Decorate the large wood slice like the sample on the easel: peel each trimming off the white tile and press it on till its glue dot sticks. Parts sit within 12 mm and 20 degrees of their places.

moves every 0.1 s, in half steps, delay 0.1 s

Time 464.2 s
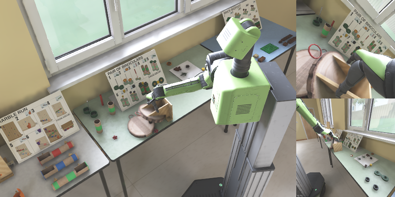C545 R484836574511599502448504585060t514494625i516593627m506545562r490543556e564768553

R511490514502502510500
R514486517502502514500
R512482517501500518500
R512478517500498520500
R511474518500498520500
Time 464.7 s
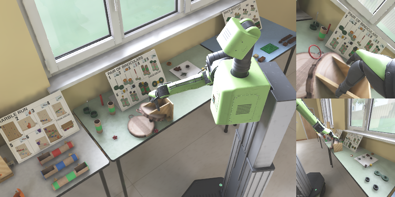C545 R486834577500600502449498586060t514494625i516592627m506545562r490543556e570764558

R510474520498498519500
R508476521495498520500
R507478523496498518500
R506480525495498515500
R506484525493498515500
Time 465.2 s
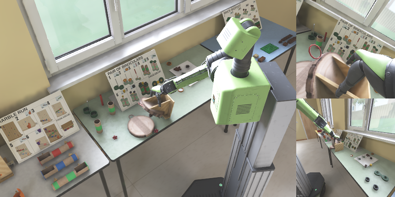C545 R488829582484599499448492585060t514494625i516592627m506545562r490543556e577754567

R504486528493496515500
R504486530494498513500
R503488532493498510500
R502490534493498510500
R504492535493498510500
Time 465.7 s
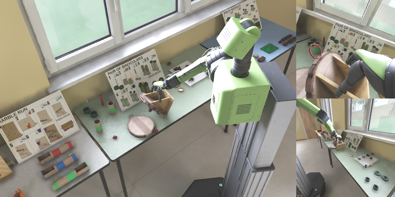C545 R489826589473596492447492584060t514494625i515592627m506545562r490543556e578743575

R504494535491498509500t502518502
R505498533492498507500
R505500533495500506500
R506502529495500506500
R505500522496500505500
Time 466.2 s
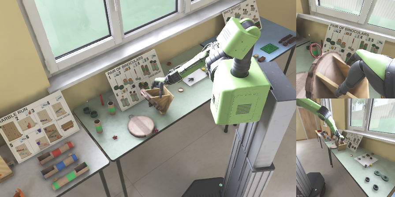C545 R490826598467593484446495584059t516494625i515592627m506545562r490543556e577737579

R505500518498500504500
hold
Rt498518503
hold
hold
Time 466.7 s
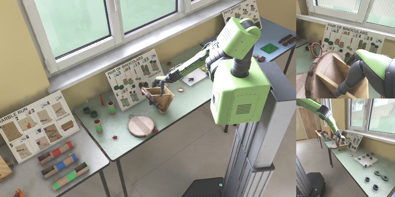C545 R491826601466592482446497584060t516494625i515592627m506545562r490543556e577736579

R500502504501500503500
R502506510498500504500
R506506511
R510508511502500501500t496517502i501481500
R513508510503500497500
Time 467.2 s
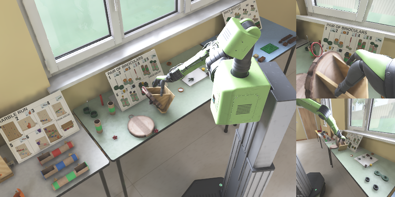C545 R493827602465592480446498584059t517494625i515592627m506545562r490543556e577735580

R518510513504500495500
R522512515504500495500
R526512516505500494500
R529512518506500492500t495519503i501483501
R533512520506500492500
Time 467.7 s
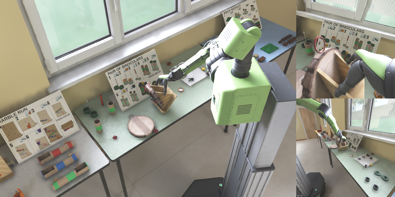C545 R498828606470594483446498584060t516493624i515591627m506545562r490543556e577733581

R535514520504500491500
R536516521503498493500
R536518521500498496500
R536520521496500498500t500519503
R535522520492500503500
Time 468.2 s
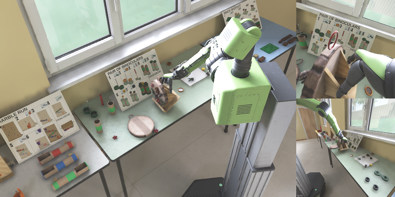C545 R508831611476596484446500584061t511492624i516591627m506545562r490543556e578730582

R535524520490500507500t503518503
R535524520488502512500
R535526519484502515500t504514501i500492499
R532528517485502517500t503525495i501482494
R525524514491502514500
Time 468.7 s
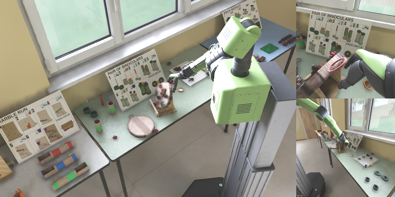C545 R517837616467591473446505584031t514513627i516573627m506545562r490543556e582737577

R512512508497502507500t500481498i499494500m500499512r500497510
Rt499479500
R500500500500500500500t500491500i499503502
Rt500507499i500495500
Rt500511500i500494500
